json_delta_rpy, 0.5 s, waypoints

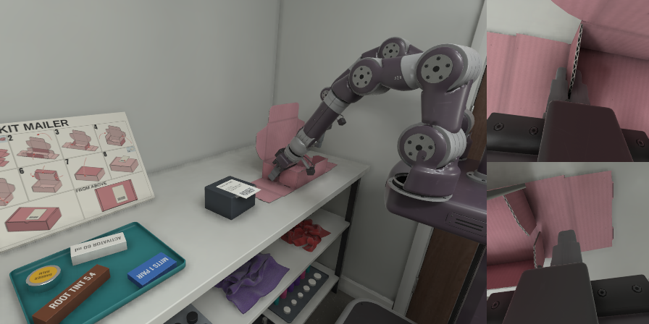R 516 -199 100, 10 1 -99, 1 -100 -1, 0. L 534 105 25, 57 0 -82, 1 -100 0, 7. Base. Camera -14 902 423, 62 -70 -34, -74 -67 4

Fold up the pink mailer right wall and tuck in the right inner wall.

{"right": {"position": {"x": -0.8, "y": -86.2, "z": -46.9}, "rotation": {"roll": -0.5, "pitch": 1.0, "yaw": -0.1}}, "left": {"position": {"x": 0.4, "y": -0.2, "z": -3.0}, "grip": 0.00}, "base": {"forward": 0.1, "left": 0.1, "turn_left": 0.0}}
